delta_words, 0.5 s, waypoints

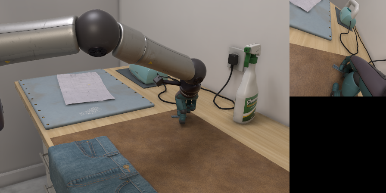R 131 488 997, 0 100 -4, -1 4 100, 24, tips 17 20 107, 16 74 108, 6 44 74, -10 40 66, -21 39 59. Camera 487, 1 37 93, 100 -1 0

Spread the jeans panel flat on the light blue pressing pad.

R left 7 up 18 near 4 tipaway 0 open 1t500499500i499502501m500500500r500501499l500500500
